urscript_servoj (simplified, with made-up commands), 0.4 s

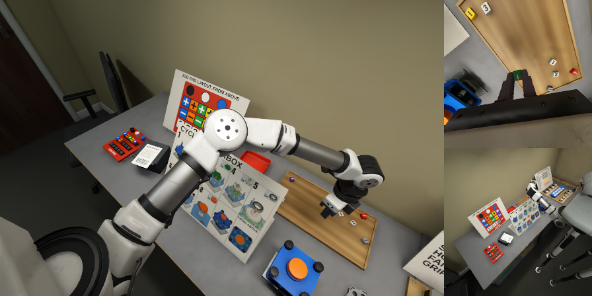R joints -6 111 116 75 62 72 -133, 784 -287 110, 0 -1 -100, 96 -30 0, 17. Torso joints 684. Base. Camera 336 -193 727, 53 42 -74, 64 -77 2
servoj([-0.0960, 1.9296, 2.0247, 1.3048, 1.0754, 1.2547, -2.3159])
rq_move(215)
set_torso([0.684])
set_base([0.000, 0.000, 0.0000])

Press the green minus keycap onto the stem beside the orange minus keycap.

servoj([-0.3841, 1.9427, 1.8569, 1.4230, 1.1451, 1.3625, -2.2348])
rq_move(233)
set_base([0.000, 0.000, 0.0001])
